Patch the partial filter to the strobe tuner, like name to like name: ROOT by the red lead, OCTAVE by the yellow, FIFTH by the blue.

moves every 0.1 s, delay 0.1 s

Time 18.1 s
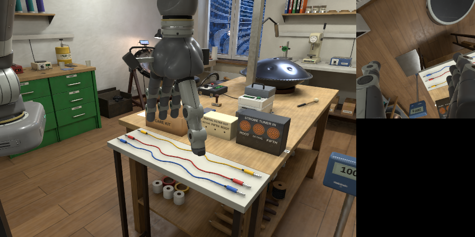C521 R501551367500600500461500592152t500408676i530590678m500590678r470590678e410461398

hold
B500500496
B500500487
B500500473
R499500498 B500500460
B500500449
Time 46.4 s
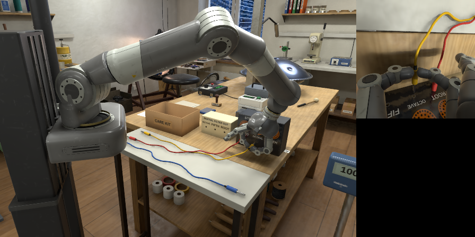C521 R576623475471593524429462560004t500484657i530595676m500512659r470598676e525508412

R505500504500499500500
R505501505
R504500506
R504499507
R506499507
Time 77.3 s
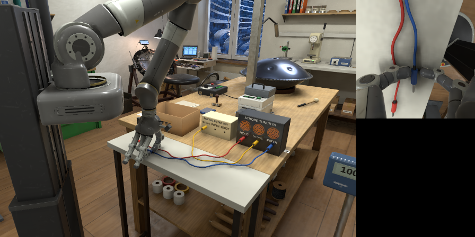C521 R473632481500600500445500417013t500481658i530625657m500517660r470622659e510473464

R500500500t500503500m500495500
Rt500501499i500499501m500495498
Rt500509495i500495505m500484491r500499500
Rt500515490i500493506m500475483r500496503
Rt500518489i500493506m500473481r500493506
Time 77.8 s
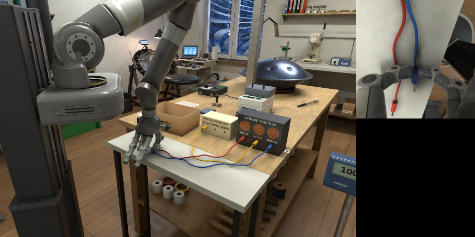C521 R473632481500600500446500416006t500483658i530623659m500513660r470619662e510473465

R500496500i500492506m500474482r500494504
R500491500500501501500i500492506r500495503
R501485500500506502500i500492506r500496503
R502481500499512504500i500492505r500492505
R505482501499514505500i500492505r500493504e485474493
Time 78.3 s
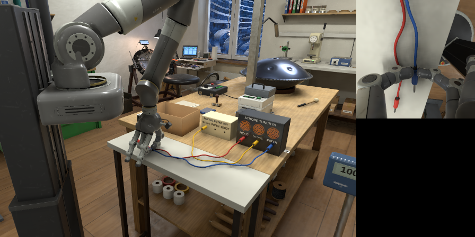C521 R473628481499600500442499418005t500484657i530612668m500512659r470610668e509468463

R509485503499514505500i500494504r500497502
R510486504499514506500i500494503r500497501e493482488
R511486505500514506500e506490474
R515486505500515506500e516498462
R518486505499517507500i500496502r500496502e521504455
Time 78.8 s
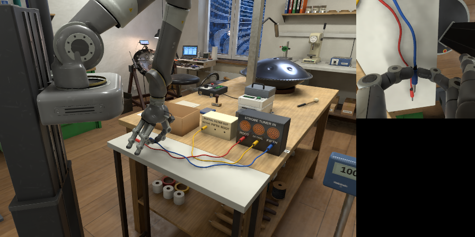C521 R478618483488599500421491439005t500484657i530600674m500512659r470601673e506457451

R519485506499519508500i500495502r500494503e522508452
R522485508499522508500e521511450
R526484509498524509500e518513451
R528484509498526510500e514514456
R529484510499527510500e511513461
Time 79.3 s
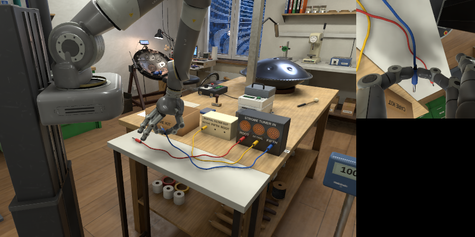C521 R489611487476597505407479471005t500484657i530595676m500512659r470596676e514461430

R530486510499526510500e510513467
R531488510499526510500e508514473
R532492511499527510500
R532496511499527510500
R531502511498526510500
